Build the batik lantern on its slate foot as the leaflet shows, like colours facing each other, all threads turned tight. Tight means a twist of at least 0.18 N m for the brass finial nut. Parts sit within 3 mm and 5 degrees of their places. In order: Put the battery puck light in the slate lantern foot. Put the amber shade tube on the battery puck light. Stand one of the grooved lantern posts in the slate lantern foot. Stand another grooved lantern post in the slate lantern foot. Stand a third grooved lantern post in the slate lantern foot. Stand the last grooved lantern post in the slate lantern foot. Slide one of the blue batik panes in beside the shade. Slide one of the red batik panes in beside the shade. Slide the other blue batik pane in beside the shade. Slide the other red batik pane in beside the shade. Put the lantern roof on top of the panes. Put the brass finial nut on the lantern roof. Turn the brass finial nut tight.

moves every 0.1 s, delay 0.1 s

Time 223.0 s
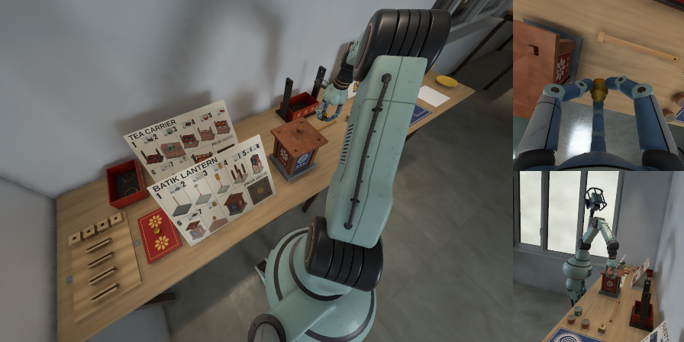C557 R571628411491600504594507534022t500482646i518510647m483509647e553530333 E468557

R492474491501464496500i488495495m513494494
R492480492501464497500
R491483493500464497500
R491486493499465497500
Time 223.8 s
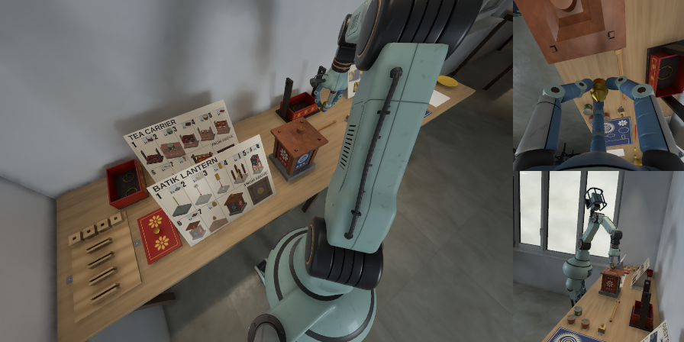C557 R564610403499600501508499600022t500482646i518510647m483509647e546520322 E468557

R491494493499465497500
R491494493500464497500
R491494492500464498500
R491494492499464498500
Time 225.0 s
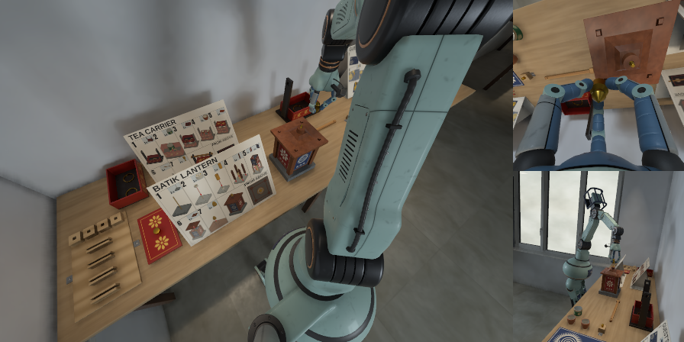C557 R552604393506600506400506503022t500482646i518510647m483510647e538511309 E468557

R489497490499464498500
R488498491498464498500
R488499491498464499500
R488501490497465499500m514495493
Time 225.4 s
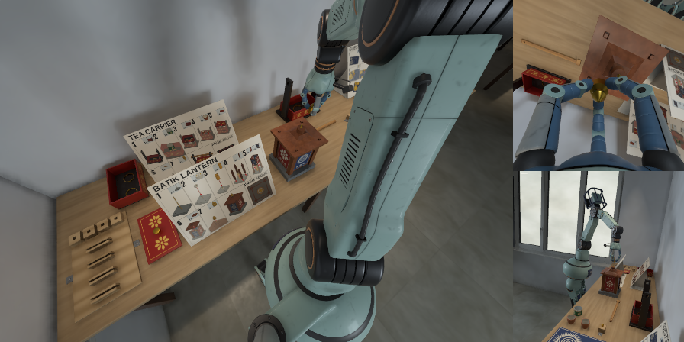C557 R548603390506600507410509457022t500482646i518510647m483510647e537509306 E468557

R487503489497466499500
R488507490497473499500
R491509493498481500500
R494510496498488500500
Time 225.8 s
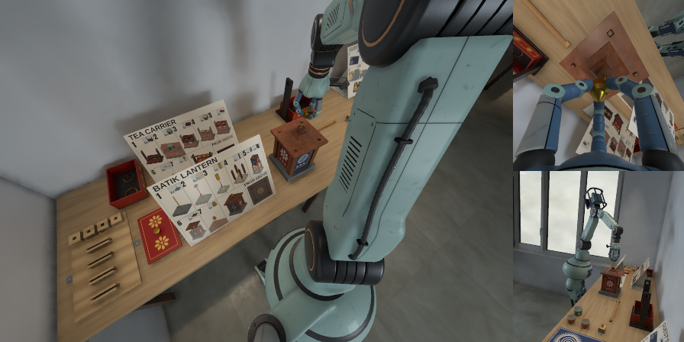C557 R542605385505600506443507418022t500482646i518510647m484510647e535508303 E468557

R497510497499494500500
R499509498500497500500
R499507499i487494494m512493494
R500504500
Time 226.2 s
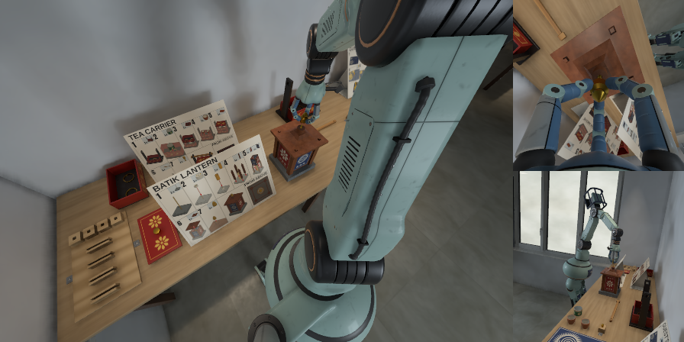C557 R541609384504600505451506413022t500482646i518510647m484510647e535509304 E468557

hold
hold
hold
R500501500499500500500
R499503500
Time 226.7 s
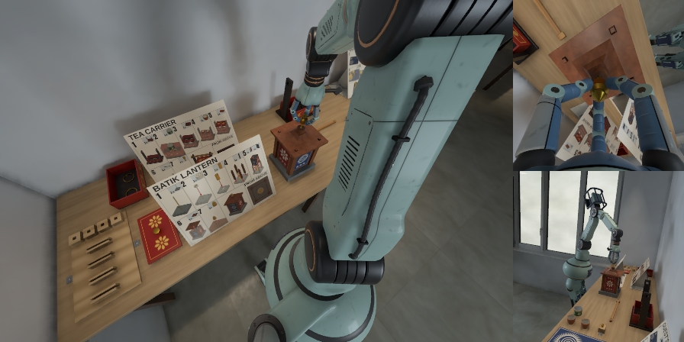C557 R541610384504600505451506413022t500482646i518510647m484510647e535509304 E468557

R499505501499500499500
R500505501499500499500
R500504501
R500505501
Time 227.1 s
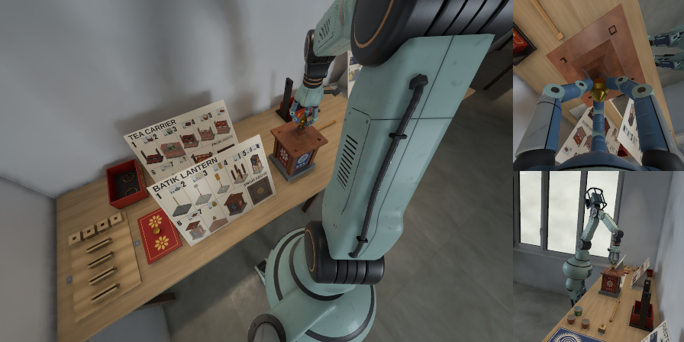C557 R541612384505600503451505413022t500482646i518510647m484510647e535510306 E468557

R499505500499500500500
R499505500
R500505500
R500505500
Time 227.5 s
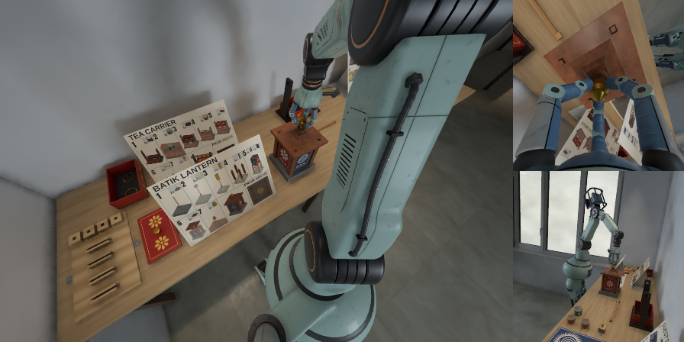C557 R540614385505600502451504413022t500482646i518510647m484510647e535510308 E468557

R500505499
R500505500
R500504500
hold
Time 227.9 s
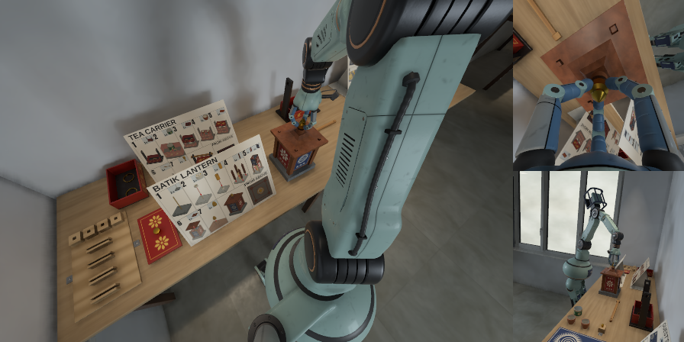C557 R540616384505600502451504413022t500482646i518510647m484510647e535511308 E468557

hold
R500501500500513499500
R500501500500527499500
R500501500500541500500
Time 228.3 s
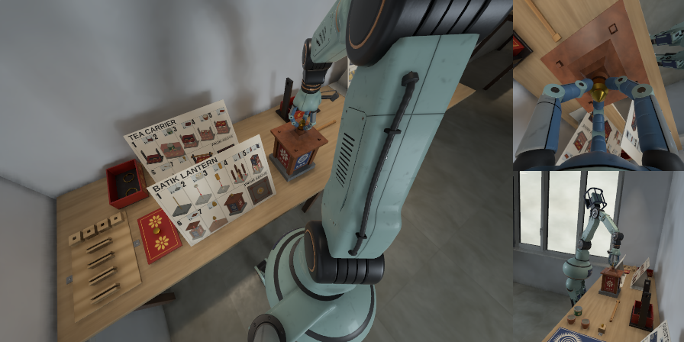C557 R540617385506600502440505420022t500482646i518510647m484510647e535511309 E468557

R501501500500552500500
R501501500500558499500
R500501500500559499500
R500501500500560500500
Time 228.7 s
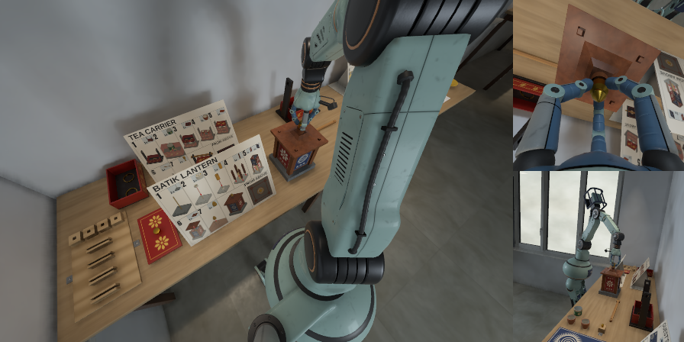C557 R541617385506600498401505484022t500482646i518510647m484510647e535512311 E468557

R501501499500559500500
R501501499499559500500
R500501499499559500500
R500501499500560499500
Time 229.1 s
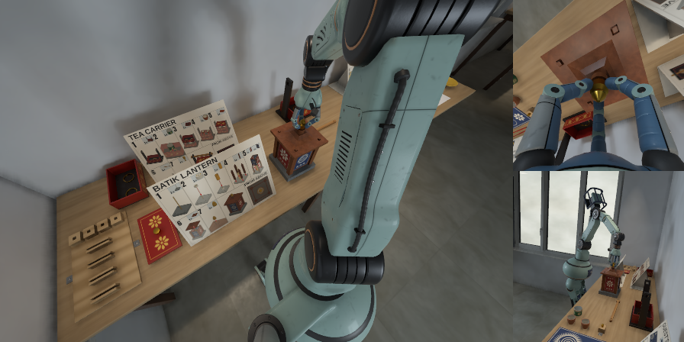C557 R541617384502600494418505557022t500482646i518510647m484510647e535513312 E468557

R500501499500559499500
R500501499500558500500
R500501499500559500500
R500500499500558500500
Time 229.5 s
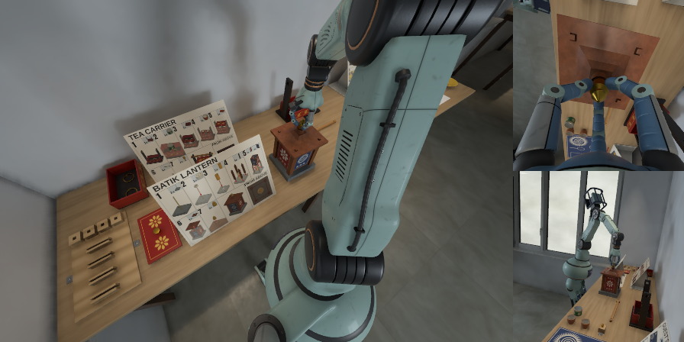C557 R541617384497600495503506600022t500482646i518510647m484510647e537513312 E468557

R499500499500559500500
R499501499500560500500
R499501499500560499500
R499500500500558499500
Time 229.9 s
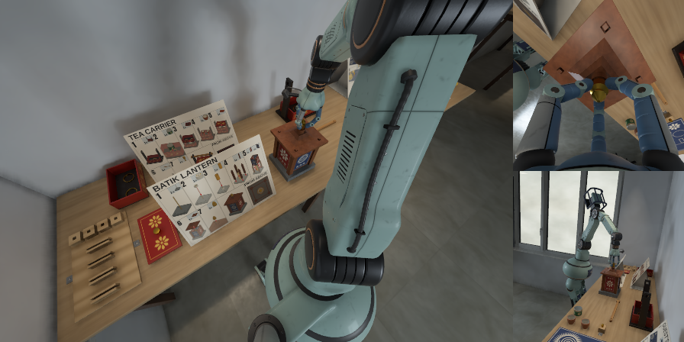C557 R540617384494600498572506569022t500482646i518510647m484510647e537512311 E468557

R499501500500558500500
R499501500500558500500
R499500500500558499500
R499500500500559499500
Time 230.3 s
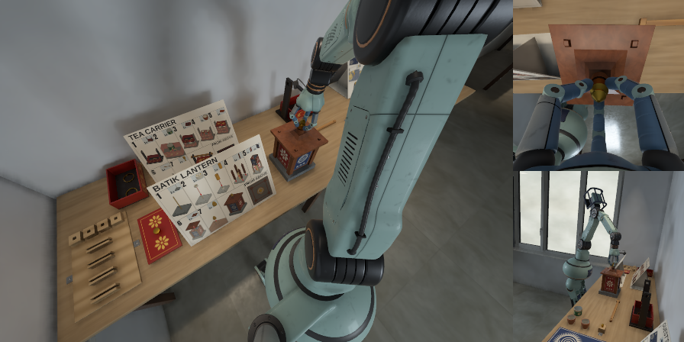C557 R540617384495600504597505478022t500482646i518510647m484510647e536510308 E468557

R499501500500557499500
R500501500500549500500i487495494m511492494
R500500501500538500500
R500500500500522499500
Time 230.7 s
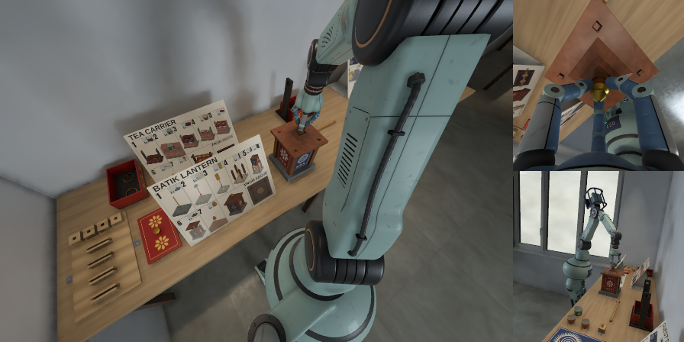C557 R540617384499600506560505420022t500482646i518510647m484510647e536510307 E468557

hold
hold
hold
R500501500500498500500t500504498i493497497m506496497
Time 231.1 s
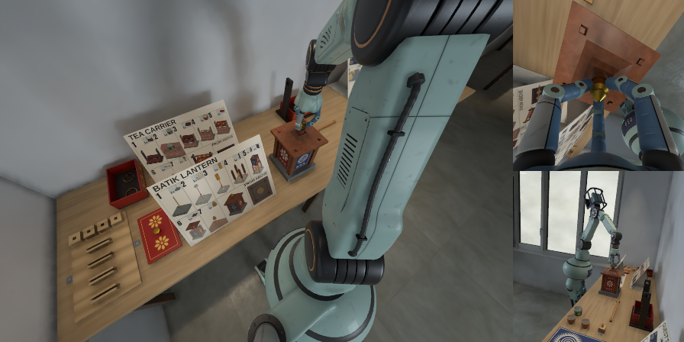C557 R540617384501600506543505410022t500482646i518510646m484510647e535510307 E468557

R500501500500495500500t500501500i499500500m501500500
R500500500500492500500t500498500i502501500m498501500
R500500500499489500500t500496500i504502500m497502500
R500500500498482499500t500494500i505502500m495503500
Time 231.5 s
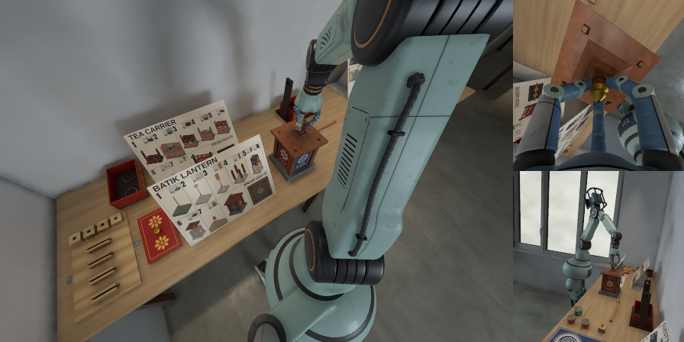C557 R540617384500600505551504414026t500480646i519511647m482510647e535510307 E468557

R500500501497473499500t500495500i503502500
R500500501497459500500i501501500
R501500500497448500500
R501500500498443500500
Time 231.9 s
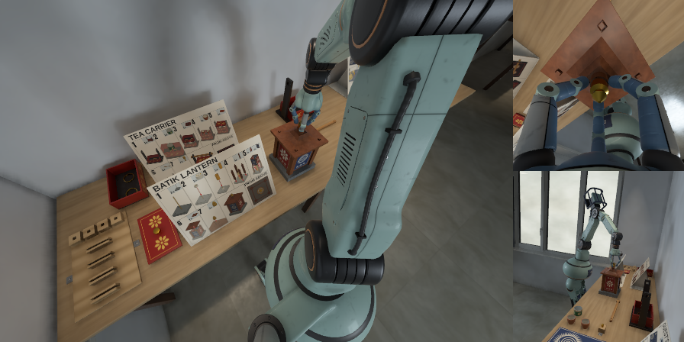C557 R540617384500600501586501449035t500475646i523513647m478513647e536511309 E468557

R500500500499441500500
R500500500499442500500
R500500500499442500500
R500500500500441501500
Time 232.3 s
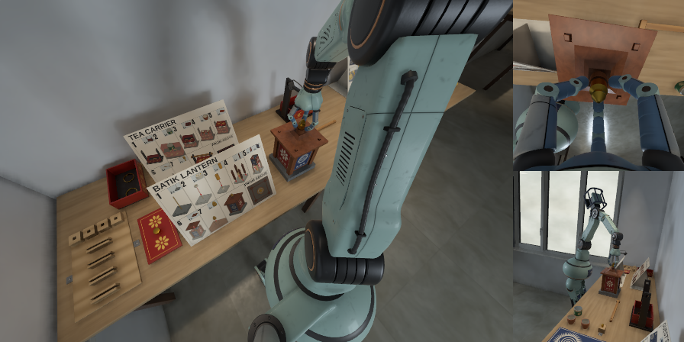C557 R541617384500600500598500522035t500475646i523513647m477513647e536511310 E468557

R500500500500441501500
R500500500500442501500
R500500500500441500500
R500500500500442500500
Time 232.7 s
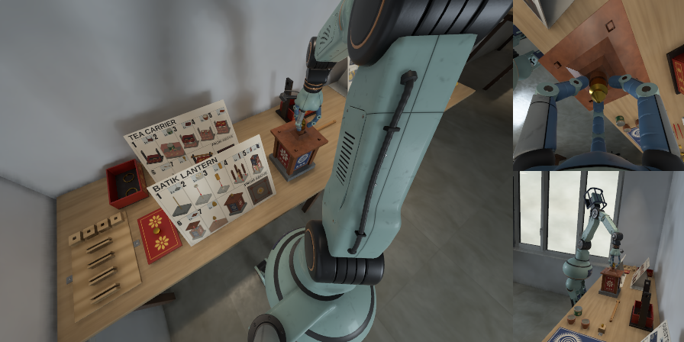C557 R541617384500600500535500594035t500475646i523513647m477513647e536511310 E468557

R500500500500442501500
R500500500500441501500
R500500500500442500500
R500500500500441500500
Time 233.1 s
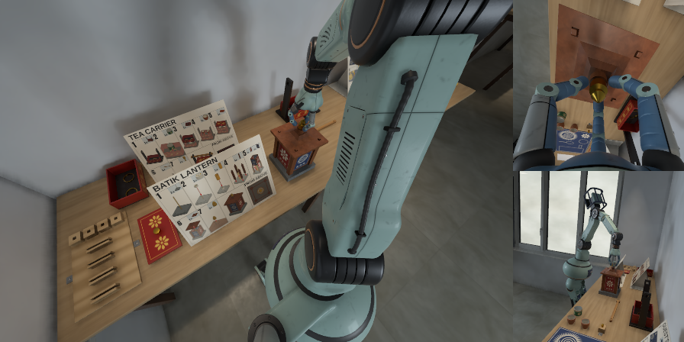C557 R541617384500600500451500587035t500475646i523513647m477513647e536511310 E468557

R500500500500440500500
R500500500500442500500
R500500500500442500500
R500500500500442500500
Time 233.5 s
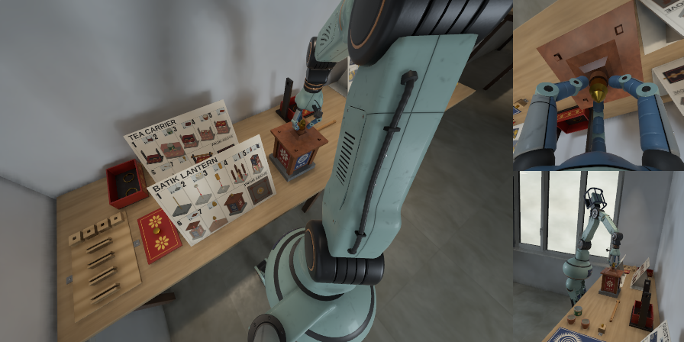C557 R541617384500600500401500517035t500475646i523513647m477513647e536511310 E468557

R500500500500442500500
R500500500500442501500
R500500500499443501500
R500500500500450500500
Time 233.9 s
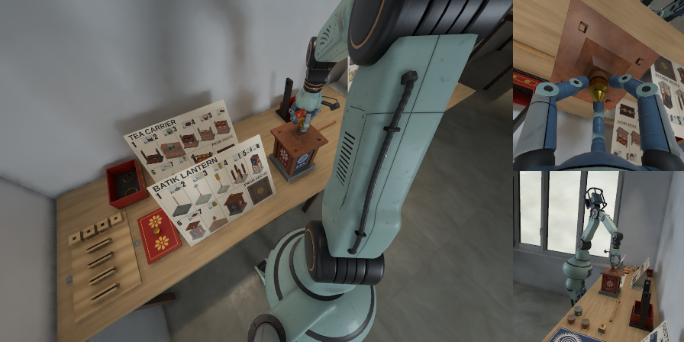C557 R541617384500600500417500445035t500475646i523513647m477513647e536511310 E468557

R500500500500462500500
R500500500500478500500
R500500500
hold
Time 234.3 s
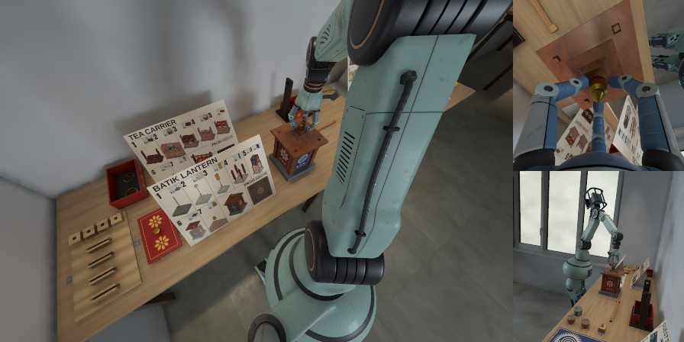C557 R541617384500600499460499408035t500475646i523513647m477513647e536512310 E468557

hold
R500500500500502500500t500505500i495497500m505497500
R500500500500505500500
R500500500500508500500t500505500i495497500m506497499
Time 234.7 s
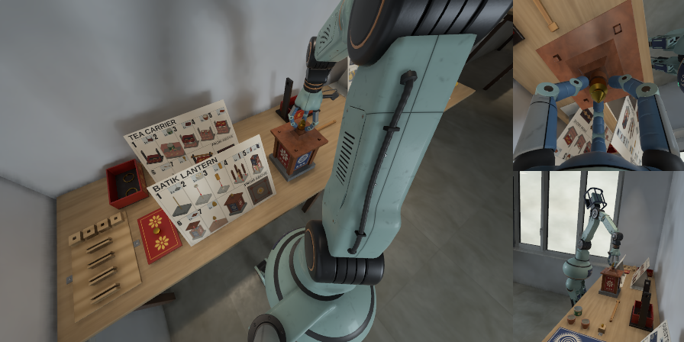C557 R541617384500600499459499409030t500477646i520512647m480512647e536512310 E468557

R500500500500511500500t500505500i495497499m506497499
R500500500500518500500t500502500i495497500m501499500
R500500500500526500500i497499499m503498499
R500500500500539500500t500506497i492496496m508494496
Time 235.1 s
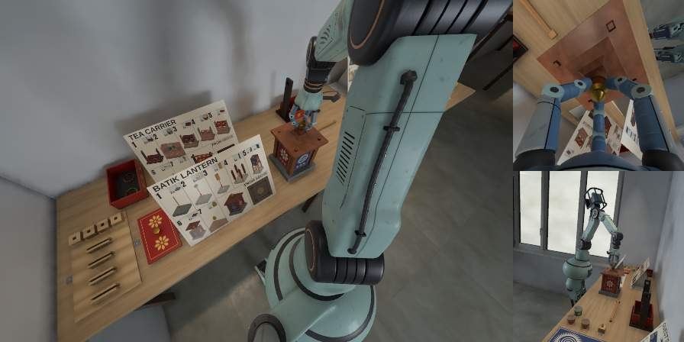C557 R541617384500600499444499417024t500480647i517509647m483511647e536512310 E468557

R500501500500550499500t500508496i489495494m511493494
R500500500500555499500t500509496m511492494
R500500500500556499500t500509496i488494494m512492494
R500500500500556500500t500510495i487493493m513491493
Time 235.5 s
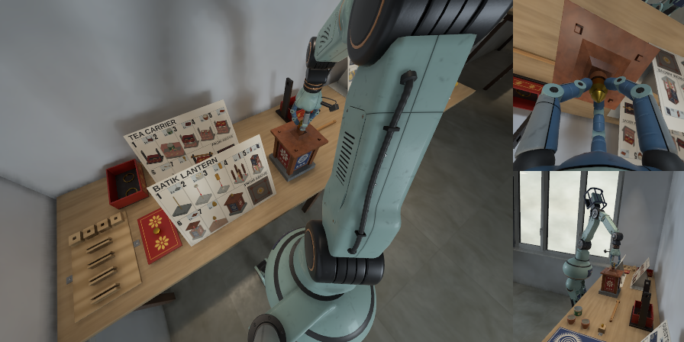C557 R540617384500600500404500472022t500481646i516509647m484510647e536512310 E468557

R500500500500556500500i486493493
R500500499500557500500
R500500499500556499500
R500500499500556499500i487493493
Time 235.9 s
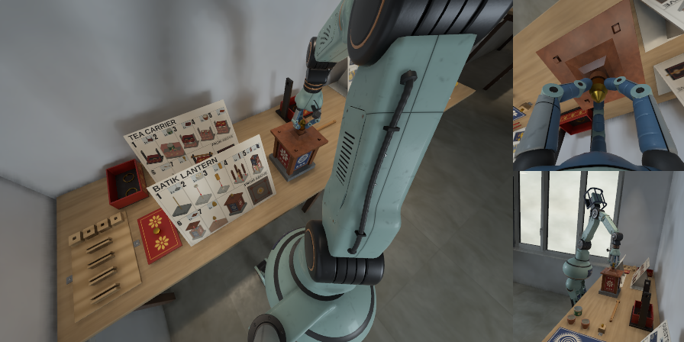C557 R540617384500600500415500552021t500481646i516509646m484510647e536512310 E468557

R500500500500556500500
R500500500500556500500
R500500499500556500500
R500500499500557500500
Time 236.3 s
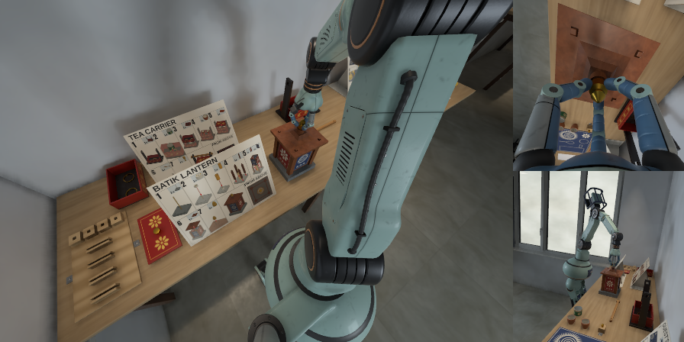C557 R541617384500600500492500600021t500481646i516509646m484510647e536512310 E468557

R500499499500556500500
R499500500499556499500
R499500500499556499500
R500499500500555500500
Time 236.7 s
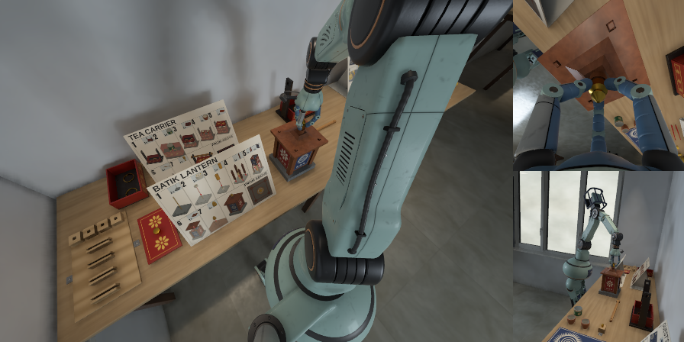C557 R541617384500600499569500572021t500481646i516509646m484510647e536512310 E468557

R500499500501556500500
R499500500501557499500
R499500500500556499500
R499500500500555500500
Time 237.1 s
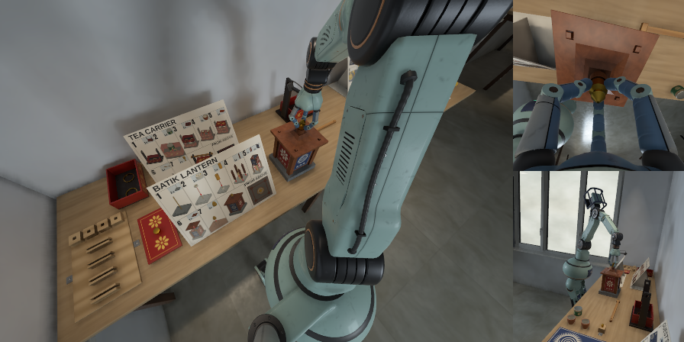C557 R541617384500600500600500497021t500481646i516509646m484510647e536512310 E468557

R500500500500556500500
R500499500500556499500
R499500500500555499500
R499500500500547500500
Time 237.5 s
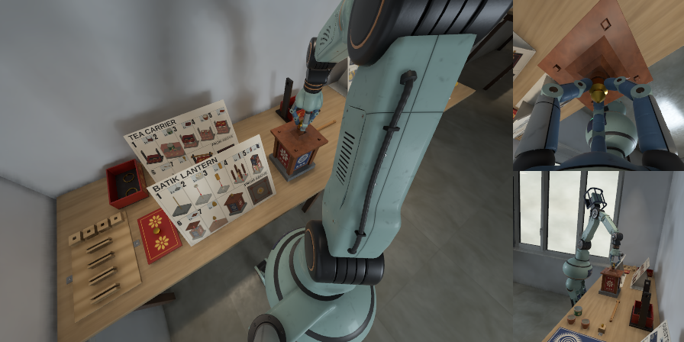C557 R541617384500600499572500431021t500481646i516509646m484510647e536512310 E468557

R500499500500536500500t500510496m513490492
R500500500500521500500
Rt500509497i489495495m511491494
Rt500507498i491496496m508493496
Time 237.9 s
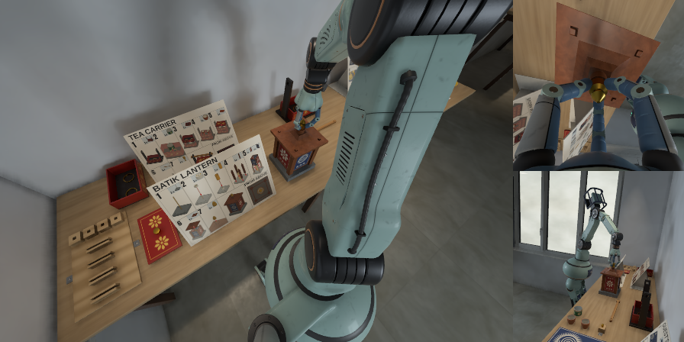C557 R541617384500600500526500403021t500481646i516509646m484509646e536512310 E468557

Rt500507497
Rt500506498i493497497m507495497
R500500500500498500500t500502499i497499499m502498499
R500500500500495500500t500499500i501500500m499500500
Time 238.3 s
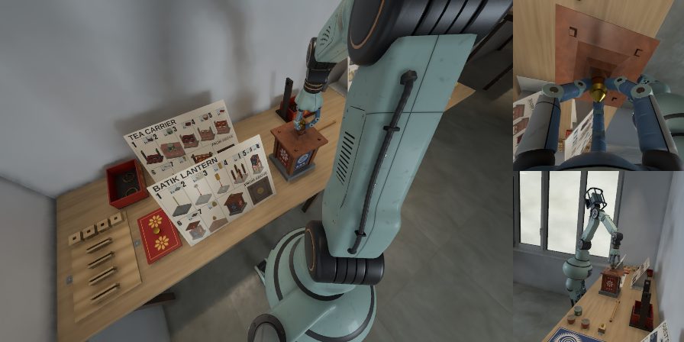C557 R541617384500600500527500404022t500481647i517509646m483510647e536512310 E468557

R500500500500492500500t500497500i503501500m498501500
R500500500500490500500t500495500i504502500m496502500
R500500500500483500500
R500500500500474500500i503502500m497502500
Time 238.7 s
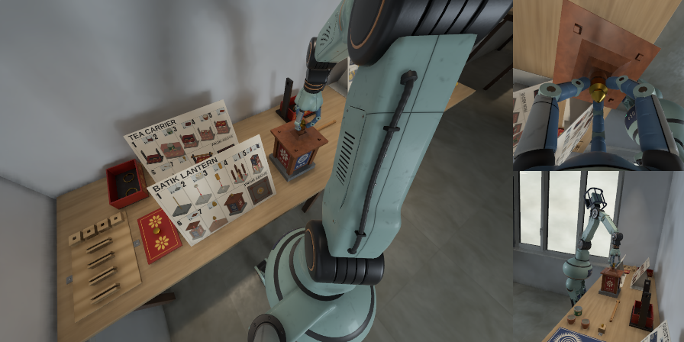C557 R541617384500600500539500408030t500476647i520511647m480511647e536512310 E468557

R500500500500461500500
R500500500500450500500
R500500500500445501500
R500500500500445501500
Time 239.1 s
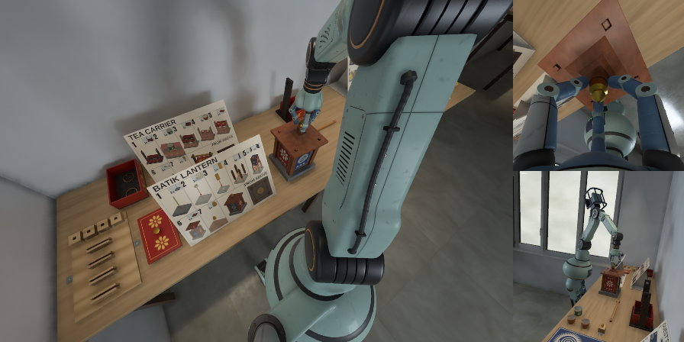C557 R541617384500600500591500458034t500475647i522512647m478512647e536512310 E468557

R500500500500444501500
R500500500500443500500
R500500500500444500500
R500500500500445501500
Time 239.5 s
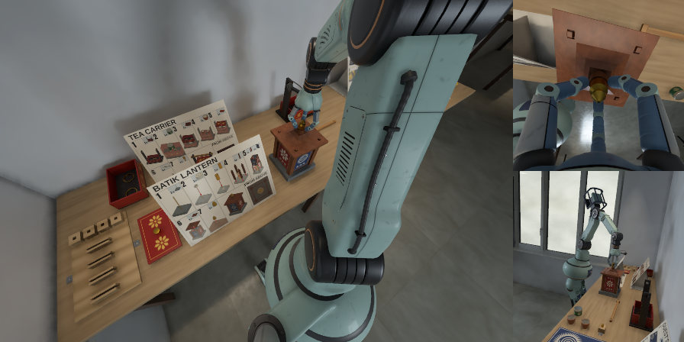C557 R541617384500600500592500539034t500475647i522512647m478513647e536511310 E468557

R500500500500443501500
R500500500500444500500
R500500500500444500500
R500500500500445500500
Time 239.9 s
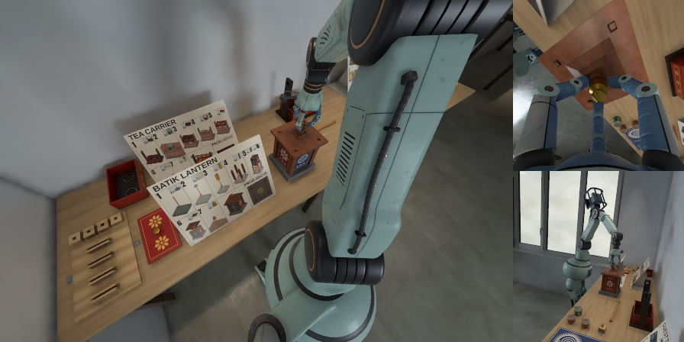C557 R540617384500600500542500591034t500475647i522512647m478513647e536511310 E468557

R500500500499445500500
R500500500499444501500
R500500501500444501500
R500500500500444501500
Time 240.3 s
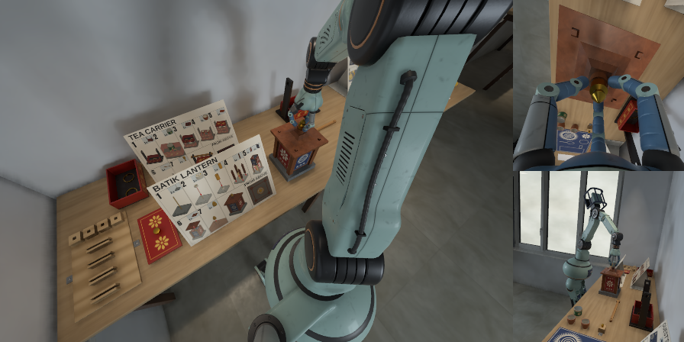C557 R541617384500600500451500587034t500475647i522512647m478513647e536512310 E468557

R500500500500445500500
R500500500500444500500
R500500500500444500500
R500500500500444501500
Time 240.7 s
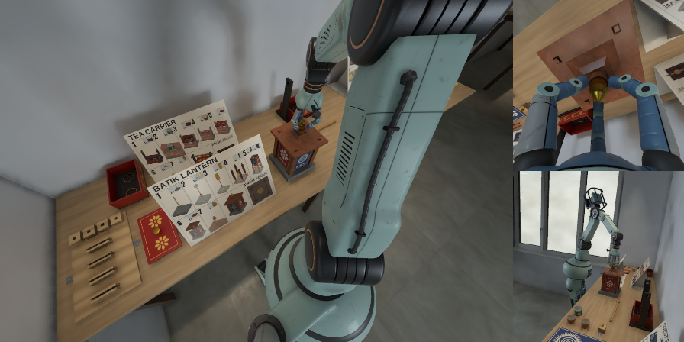C557 R541617384500600499405500533034t500475647i522512647m478513647e536512310 E468557

R500500500500445501500
R500500500500444500500
R500500500500443500500
R500500500500446501500
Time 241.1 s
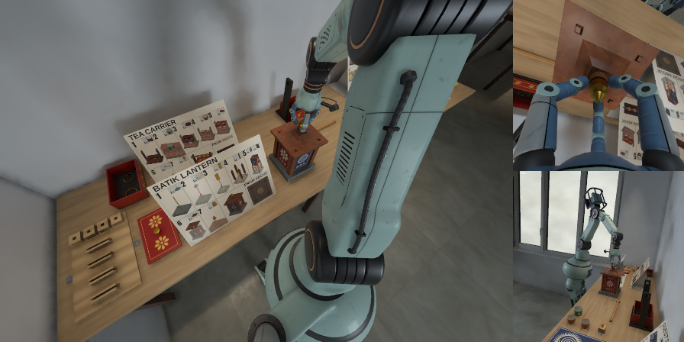C557 R541617384500600499418500443034t500475647i522512647m478513647e536512310 E468557

R500500500500454501500
R500500500500465500500
R500500500500480500500
hold
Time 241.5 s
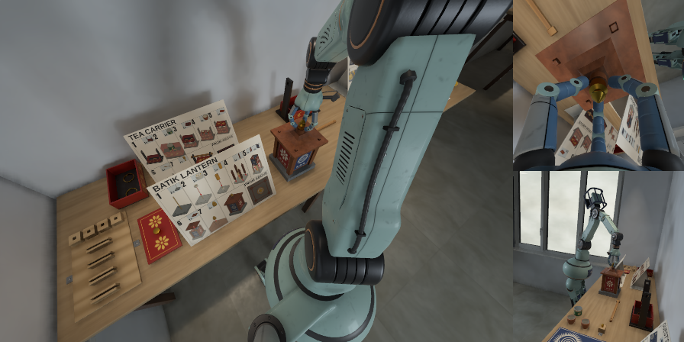C557 R541617384500600499458499409034t500475647i522512647m478513647e536512310 E468557

hold
hold
R500500500501502500500t500505500i496498500m505497500
R500500500500505500500
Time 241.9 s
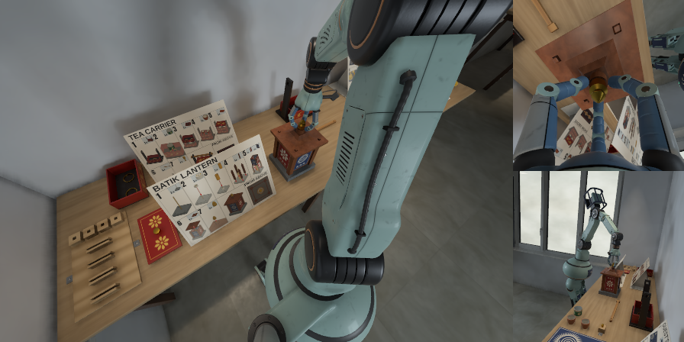C557 R541617384500600500458500409032t500476647i521512647m479512647e536512310 E468557

R500500500500508500500t500505500i496498500m505497500
R500500500500511500500t500505500i495498500m506497499
R500500500500518500500t500501500i496498500m501499499
R500500500500526500500t500502499i499499499m503498498
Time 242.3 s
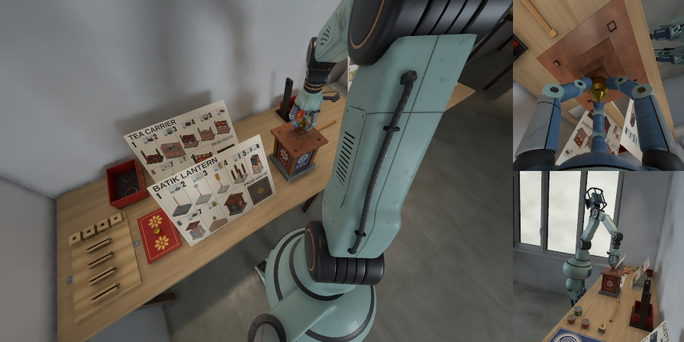C557 R541617384500600500443500418024t500480647i517510647m483510647e536512310 E468557

R500500500500539499500t500506497i494497496m507495496
R500500499500549499500t500510496i490495495m511493495
R500500499500554500500i489495495m511493495
R500500499500556500500t500510496i488494495m512493495
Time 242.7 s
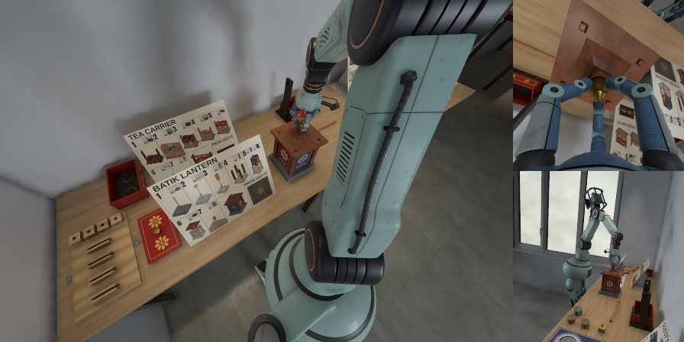C557 R541617384500600500404500472022t500481647i517509646m484509646e536512310 E468557

R500500499500557500500t500511495i487494494m513492494
R499500499500556500500t500512495i486493493m514492493
R499500500499556500500
R499500500499556499500
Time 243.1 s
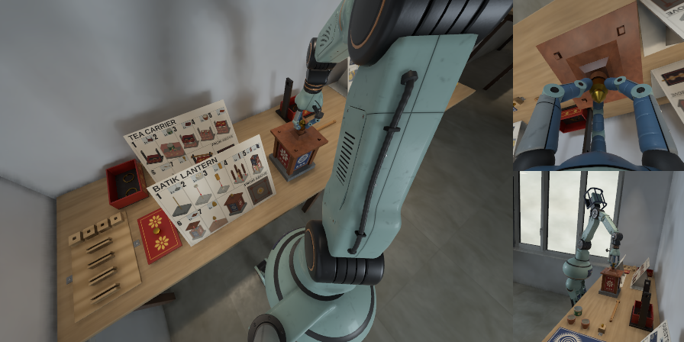C557 R541617384500600500415500553021t500481647i516509646m484509647e536512310 E468557

R499500500500556499500
R499500500500556500500
R500500500500557500500
R499500500500557500500
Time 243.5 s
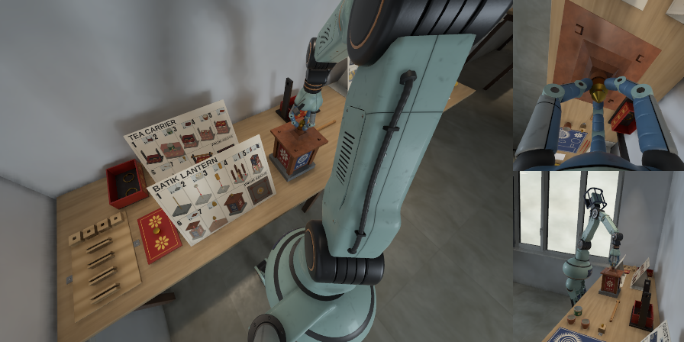C557 R541617384500600499483501599021t500481647i517509646m484509647e536512310 E468557

R499500500500556499500
R499500500500556499500
R499500500500555500500
R500500500501556500500
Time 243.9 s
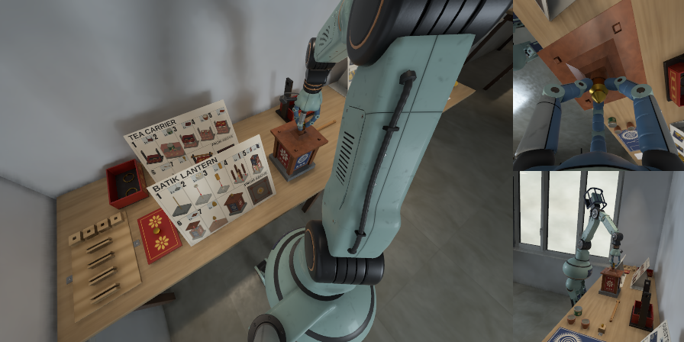C557 R540617384500600499553500585021t500482647i516509646m484509647e536512310 E468557

R500500500500556499500
R500500500500556499500
R500500501500556500500
R500500500500556500500
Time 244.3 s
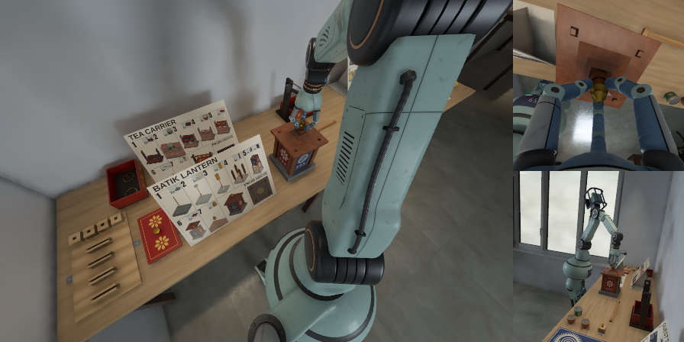C557 R541618384500600499598500518021t500482647i517509646m484509647e536512310 E468557

R500500500500557499500
R500500500500556499500
R500500500500556499500
R501500500500554500500
